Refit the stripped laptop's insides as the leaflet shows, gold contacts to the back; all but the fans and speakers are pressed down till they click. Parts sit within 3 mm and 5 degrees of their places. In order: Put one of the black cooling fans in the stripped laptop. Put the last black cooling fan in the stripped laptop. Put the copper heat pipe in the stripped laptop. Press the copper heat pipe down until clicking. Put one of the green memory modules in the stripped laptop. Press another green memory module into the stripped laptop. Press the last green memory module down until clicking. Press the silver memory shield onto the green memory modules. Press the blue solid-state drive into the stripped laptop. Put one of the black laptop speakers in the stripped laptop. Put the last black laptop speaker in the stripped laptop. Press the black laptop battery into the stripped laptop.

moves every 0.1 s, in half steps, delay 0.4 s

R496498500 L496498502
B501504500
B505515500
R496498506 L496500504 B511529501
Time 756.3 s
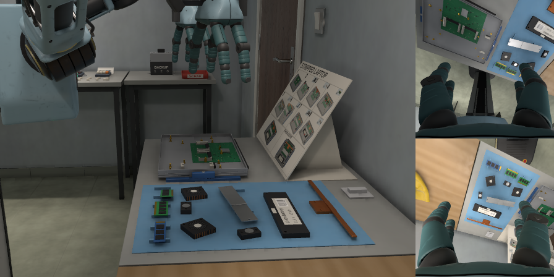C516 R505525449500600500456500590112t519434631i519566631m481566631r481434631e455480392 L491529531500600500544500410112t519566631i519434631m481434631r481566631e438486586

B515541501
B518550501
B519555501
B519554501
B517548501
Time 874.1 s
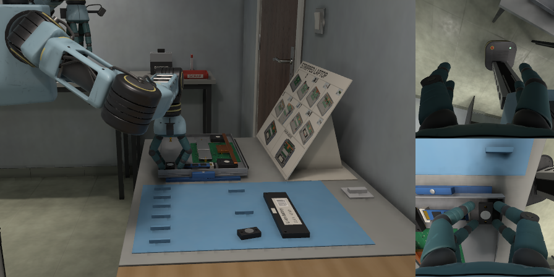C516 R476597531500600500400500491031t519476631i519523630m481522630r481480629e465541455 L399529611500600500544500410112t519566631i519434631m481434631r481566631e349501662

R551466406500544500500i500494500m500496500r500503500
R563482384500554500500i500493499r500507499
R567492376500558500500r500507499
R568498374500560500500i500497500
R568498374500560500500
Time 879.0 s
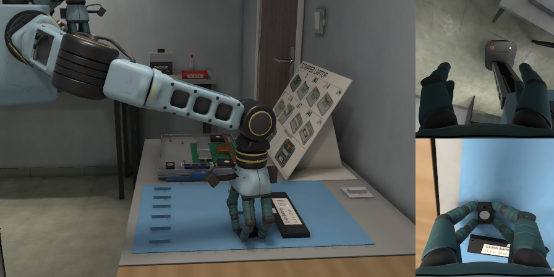C516 R521602449500600500469500595023t519481631i519520631m481522632r481480631e451522433 L399529611500600500544500410112t519566631i519434631m481434631r481566631e349501662

Rt500510497i500485495m500487496r500513495
Rt500512496i500482493m500483494r500517494
R498498501t500511496m500483493r500515494
R498492501
R498484501
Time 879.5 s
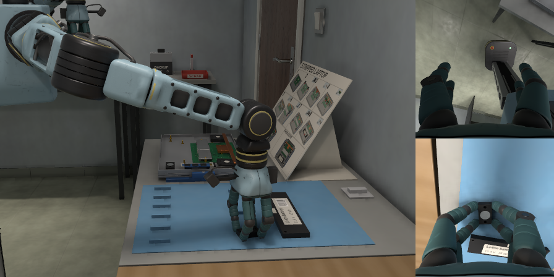C516 R521602449500600500469500595020t519482631i519519631m481519631r481483631e451522433 L399529611500600500544500410112t519566631i519434631m481434631r481566631e349501662

R498470501m500484494
R497462499
R498470501
hold
hold
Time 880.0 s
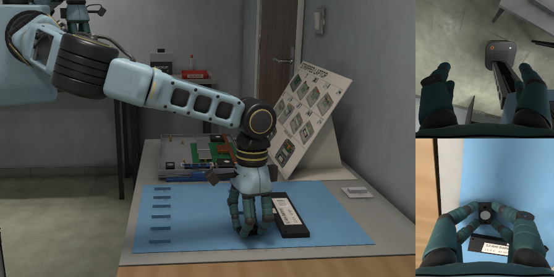C516 R521600449500600500469500595019t519484631i519518631m481518631r481484631e450521433 L399529611500600500544500410112t519566631i519434631m481434631r481566631e349501662

hold
R493472514500498500500
R487450531500492500500
R473450571500482500500
R460468609500472500500
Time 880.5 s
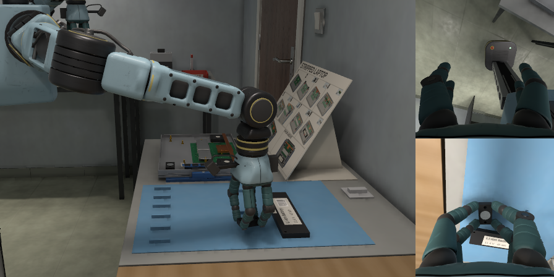C516 R521596449500600500469500595019t519484631i519518631m481518631r481484631e450519433 L399529611500600500544500410112t519566631i519434631m481434631r481566631e349501662

R453484635500466500500
R450494643500464500500
R451498645503464501500
R451498645503464501500e536540531
R451498645503462501500e546546544
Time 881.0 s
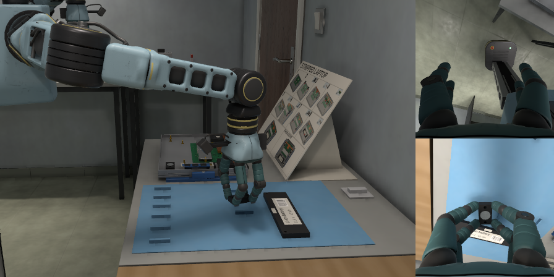C516 R516588463500600500458500591019t519484631i519518631m481518631r481484631e448517432 L399529611500600500544500410112t519566631i519434631m481434631r481566631e349501662

R451498645500462500500
R449500646500464500500
R449500646502464499500
R450498643503464501500
R450498643503464501500
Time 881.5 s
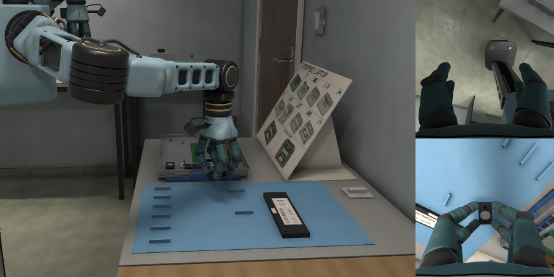C516 R506588496500600500433500575019t519484631i519518631m481518631r481484631e455524437 L399529611500600500544500410112t519566631i519434631m481434631r481566631e349501662

R450498643502464499500
R450498643502462499500
R450498643500462500500
R450498643500464500500
R450498643502464499500
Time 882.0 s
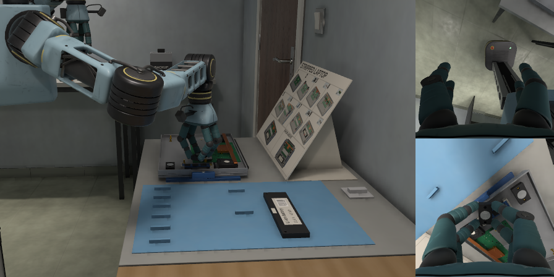C516 R495588529500600500415500553019t519484631i519518631m481518631r481484631e467537455 L399529611500600500544500410112t519566631i519434631m481434631r481566631e349501662

R449498641502464499500
R451500640502464499500
R451500640502464499500
R453502640504464500500
R453506631504466500500
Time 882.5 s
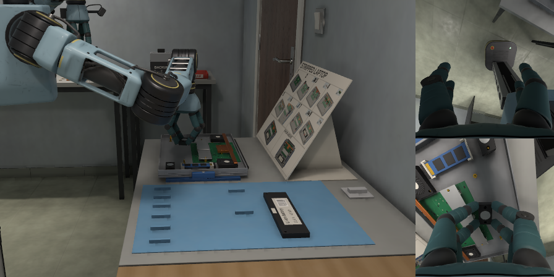C516 R484588562500600499403500526019t519484631i519518631m481518631r481484631e474544484 L399529611500600500544500410112t519566631i519434631m481434631r481566631e349501662

R465518600502474499500
R477528565502484499500
R490524530504492499500
hold
hold
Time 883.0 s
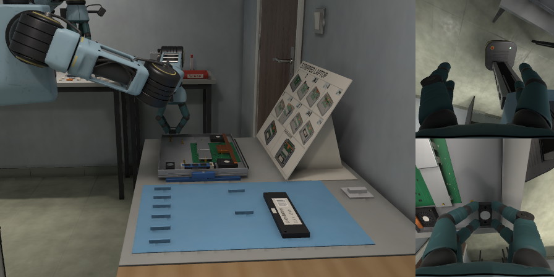C516 R473589593499600499400499498019t519484631i519518631m481518631r481484631e470541515 L399529612500600500544500410112t519566631i519434631m481434631r481566631e349501662

hold
hold
hold
hold
R500500496
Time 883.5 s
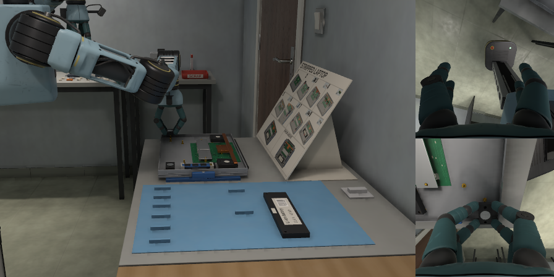C516 R471592600500600500400500493019t519484631i519518631m481518631r481484631e466541523 L399529611500600500544500410112t519566631i519434631m481434631r481566631e349501662

R500500494
hold
hold
hold
Rt500509497i500482493r500515494
hold
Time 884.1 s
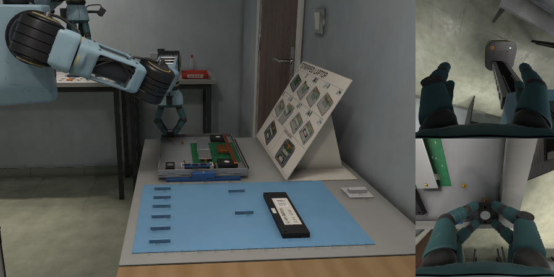C516 R471593599500600500400500493019t519484631i519518631m481518631r481484631e466541523 L399529612500600500544500410112t519566631i519434631m481434631r481566631e349501662

hold
R501504497
R500508496
R500512496
R499514496
R499514498
R499512498
R499508498
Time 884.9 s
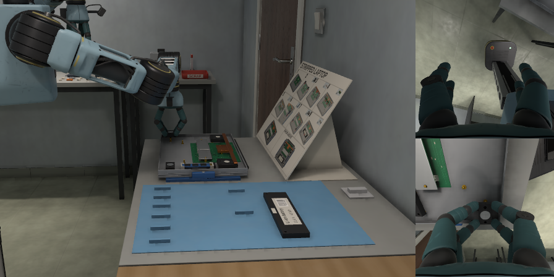C516 R471594599500600500400500493019t519483631i519518631m481518631r481484631e466541522 L399529612500600500544500410112t519566631i519434631m481434631r481566631e349501662

R499506498
hold
hold
hold
Rt500505499i500491497m500492498r500508498
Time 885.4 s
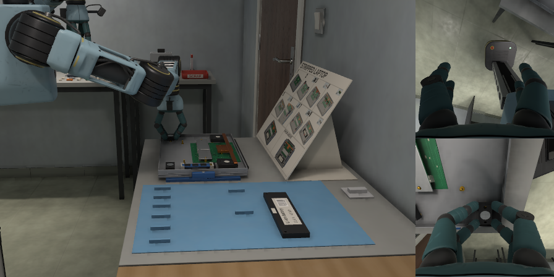C516 R471597599500600500400500493019t519483631i519518631m481518631r481484631e465542522 L399529612500600500544500410112t519566631i519434631m481434631r481566631e349501662

Rt500501500i500501500m500501500r500501500
Rt500498500i500502500m500502500r500498500
Rt500496500i500504500m500504500r500496500
Rt500494500i500504500m500505500r500494500
Rm500504500
Ri500503500
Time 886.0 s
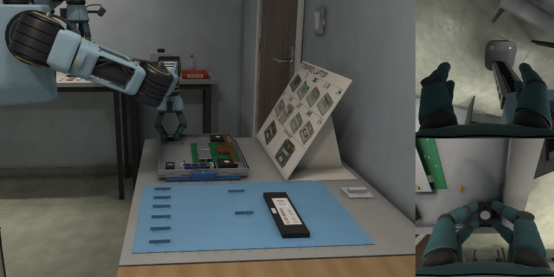C516 R471597599500600500400500493020t519483631i519519631m481519631r481483631e465543522 L399529612500600500544500410112t519566631i519434631m481434631r481566631e349501662

Ri500503500
Ri500504500m500503500
Rm500504500
R500486494
R500462489m500504501
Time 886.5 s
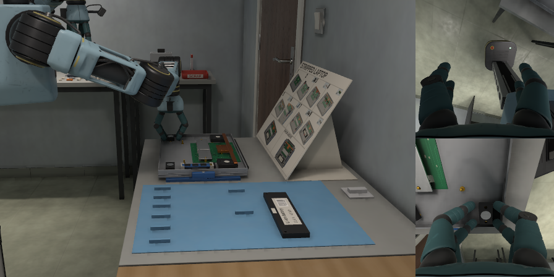C516 R471597599500600500400500493030t519476631i519522631m481523631r481477631e465543522 L399529612500600500544500410112t519566631i519434631m481434631r481566631e349501662

R513448462
R533454422i500500501m500499500
R554470383i500499500
R562486361m500498500
R564496354i500499500
R563500352i500499500
R563500352
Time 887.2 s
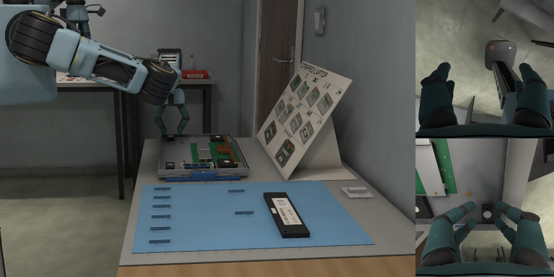C516 R474590593501600501400501493033t519476631i519526631m481526631r481476631e469541516 L398529612500600500544500410112t519566631i519434631m481434631r481566631e349501662

R563500352
R565500351
R565500351
R566500353
R564500354
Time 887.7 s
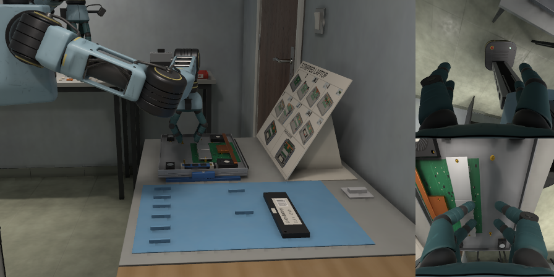C516 R488588562500600501400501493032t519476631i519524631m481524631r481476631e475541486 L399529611500600500544500410112t519566631i519434631m481434631r481566631e349501662

R562498354
R562498354
R562498354
R563500356
R565500357
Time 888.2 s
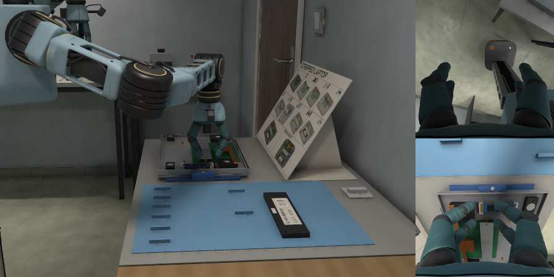C516 R503588529500600501400500493032t519476631i519524631m481524631r481476631e470535459 L399529611500600500544500410112t519566631i519434631m481434631r481566631e349501662

R571498359497502499500
R584498371
R602500390
R603510418
R582524447
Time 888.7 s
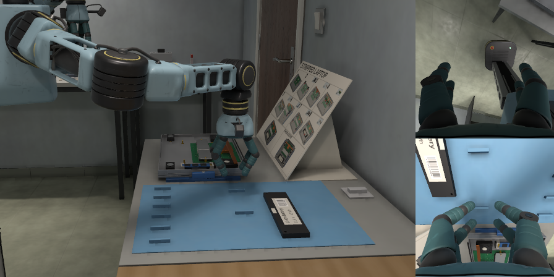C516 R518588496500600501400500493032t519476631i519524631m481524631r481476631e461528444 L399529611500600500544500410112t519566631i519434631m481434631r481566631e349501662

R552528473
R524518490
hold
hold
hold
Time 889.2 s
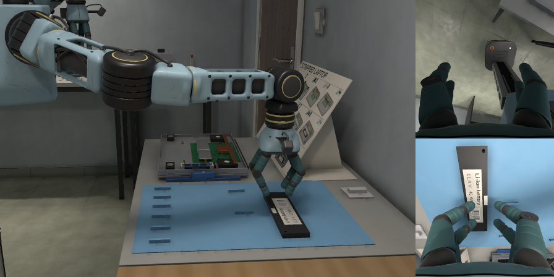C516 R539590472499600501400499494032t519476631i519524631m481524631r481476631e466529450 L399529611500600500544500410112t519566631i519434631m481434631r481566631e349501662

hold
R498498501500500500500
hold
hold
hold
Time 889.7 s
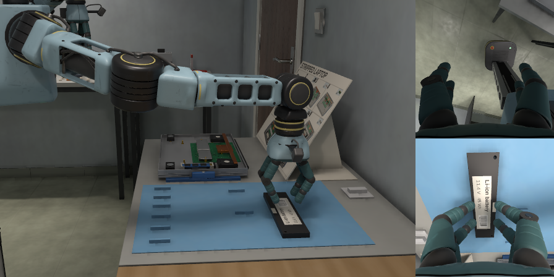C516 R542593471500600500400500494032t519476631i519524631m481524631r481476631e468530453 L399529611500600500544500410112t519566631i519434631m481434631r481566631e349501662

hold
hold
hold
R497498503
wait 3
R498500501t500494500i500505500m500505500r500494500
R498504501t500484500i500515500m500515500r500484500
R497508503i500515500
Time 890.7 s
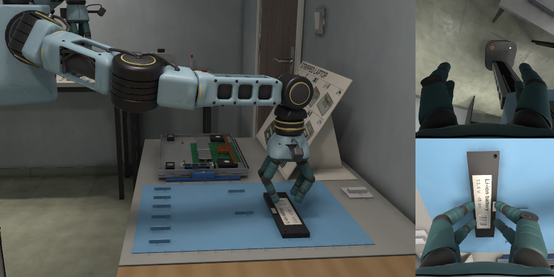C516 R542593471500600500400500494032t519476631i519524631m481524631r481476631e468530453 L399529611500600500544500410112t519566631i519434631m481434631r481566631e349501662

R497508503
R499508503
R498508501
R498508501
R498506501
R499506503
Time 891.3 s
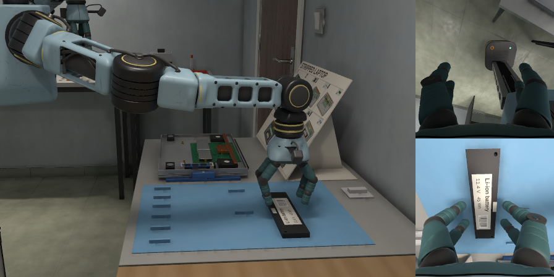C516 R542594472500600500400500494062t519461631i519538631m481538631r481462631e468531454 L399529611500600500544500410112t519566631i519434631m481434631r481566631e349501662

R497508503
R497516503
R498522501
R497526499
R497526499
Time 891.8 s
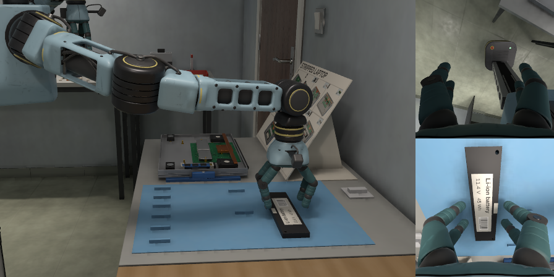C516 R542596472500600500400500494063t519460631i519539631m481539631r481461631e468532454 L399529611500600500544500410112t519566631i519434631m481434631r481566631e349501662

R497518499
R498508501
hold
hold
Rm500501500
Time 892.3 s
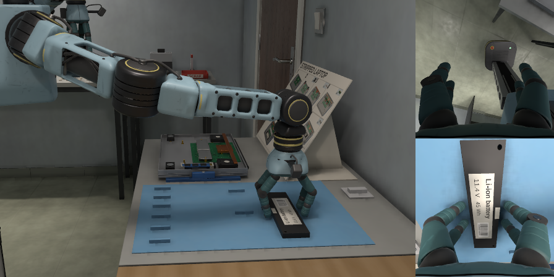C516 R542602472500600500400500494063t519460631i519539631m481539631r481461631e468533456 L399529611500600500544500410112t519566631i519434631m481434631r481566631e349501662

Rt500505500i500495500m500495500r500505500
hold
Rt500505500
Rt500505500i500495500m500495500r500505500
Rt500505500i500495500m500495500r500505500
Rt500501500i500495500m500495500r500505500
Ri500495500m500495500r500505500
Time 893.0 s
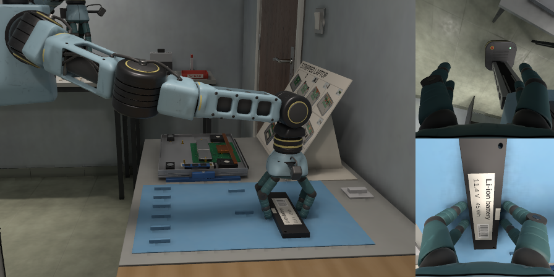C516 R542602472500600500400500494058t519463631i519537631m481537631r481463631e468534456 L399529611500600500544500410112t519566631i519434631m481434631r481566631e349501662

Rt500506499i500492499m500492499r500508499
Rt500517496i500476494m500476494r500524494
Rt500527492i500463486m500463486r500538486
Rt500528491i500459483m500459483r500541483
R498494501r500539484
R498484501t500526492
R500470500
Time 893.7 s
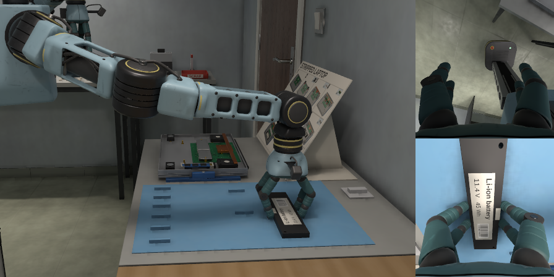C516 R542602472500600500400500494049t519468631i519533631m481533631r481467631e468534456 L399529611500600500544500410112t519566631i519434631m481434631r481566631e349501662

R497460499
R496466500
hold
hold
hold
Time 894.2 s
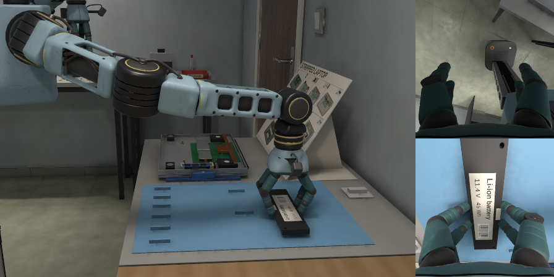C516 R543599472500600500400500494047t519469630i519532631m481532631r481469631e468533455 L399529611499600500544500410112t519566631i519434631m481434631r481566631e349501662

R488470507500490500500
R471446514500476500500
R439446531500448500500
R410464549500420500500
R397484572500402500500
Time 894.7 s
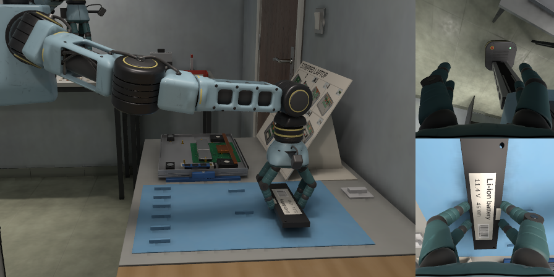C516 R542596472500600500400500494047t519469630i519532631m481532631r481469631e468532454 L399529611500600500544500410112t519566631i519434631m481434631r481566631e349501662

R401494587501394502500
R414498602501394502500
R422498611501394502500
R426498616501394502500
R429498617501392502500
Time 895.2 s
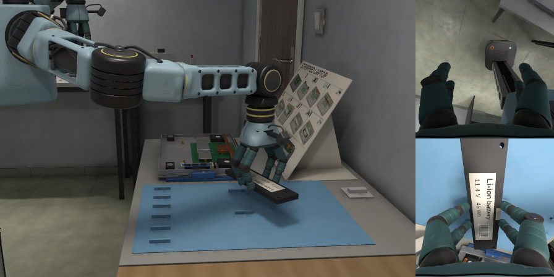C516 R527588482501600500417501445047t519469630i519532631m481532631r481469631e461527444 L399529611500600500544500410112t519566631i519434631m481434631r481566631e349501662

R429498619501392502500e530520542
R431498618501394502500e534522553
R432498620501394502500e538520562
R431498618501396502500
R433498617501396502500
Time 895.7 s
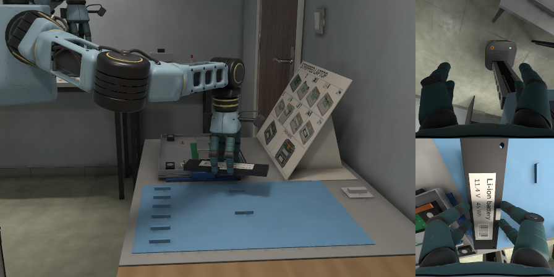C516 R510588507501600500485500401047t519469630i519532631m481532631r481469631e462529446 L399529611499600500544500410112t519566631i519434631m481434631r481566631e349501662

R432496616502396499500
R432496616502396499500
R432498616502396499500
R434502615501398502500
R437506607501402502500
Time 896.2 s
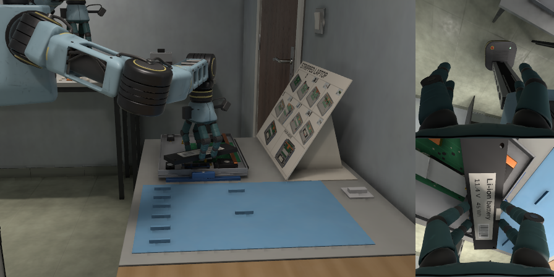C516 R495588534500600499563500423047t519469630i519532631m481532631r481469631e470534460 L399529611500600500544500410112t519566631i519434631m481434631r481566631e349501662

R451520582502424499500
R467530552502450499500
R484526524
R494512507503492501500
hold
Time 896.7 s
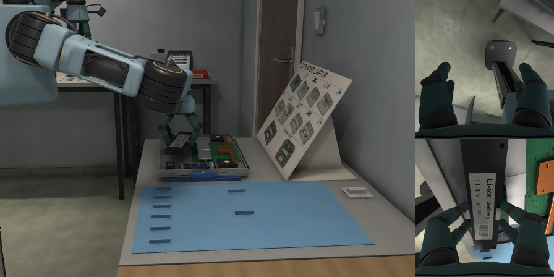C516 R480589560500600499600500492047t519469630i519532631m481532631r481469631e476537482 L399529611500600500544500410112t519566631i519434631m481434631r481566631e349501662

hold
hold
hold
hold
R499498496
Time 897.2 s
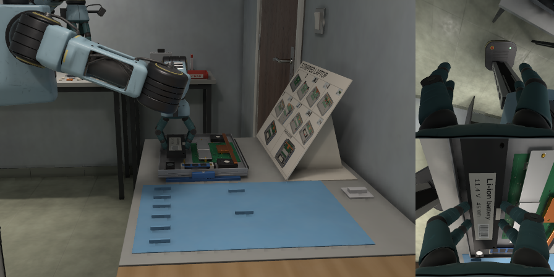C516 R478593565500600500600500508047t519469630i519532631m481532631r481469631e476539488 L399529611500600500544500410112t519566631i519434631m481434631r481566631e349501662

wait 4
R499498498
hold
hold
R499502496
R499506496
R499510496
R499510498
R499510498
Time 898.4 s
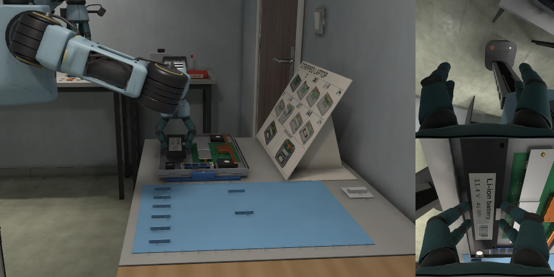C516 R478593565500600500600500507047t519469630i519532631m481532631r481469631e476539488 L399529611500600500544500410112t519566631i519434631m481434631r481566631e349501662

R499510498
hold
R497504499
hold
hold
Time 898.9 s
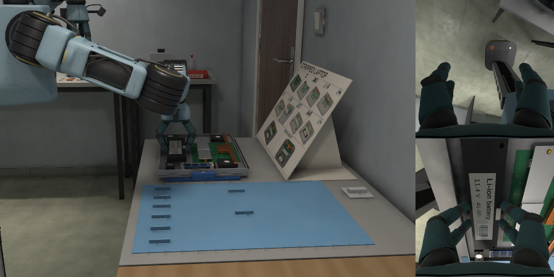C516 R478596565500600500600500507047t519469630i519532631m481532631r481469631e476540488 L399529611500600500544500410112t519566631i519434631m481434631r481566631e349501662

R499508498t500530490i500453477m500454477r500545479
R499512498t500539483i500444464m500445464r500554466
R499516498t500540482i500444462m500444463r500555464
R499520498m500444462r500556463
R499522498
R497522499t500540481i500444463m500444463
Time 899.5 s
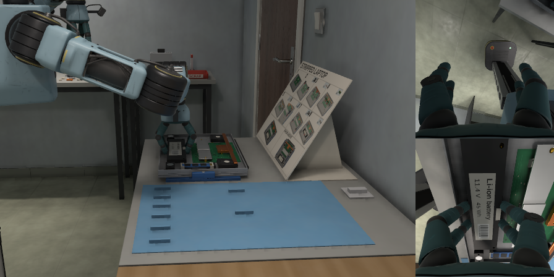C516 R478597565500600500600500507047t519469630i519532631m481532631r481469631e475540488 L399529611500600500544500410112t519566631i519434631m481434631r481566631e349501662

hold
R497520499
R499508498
R499496498
R497494499
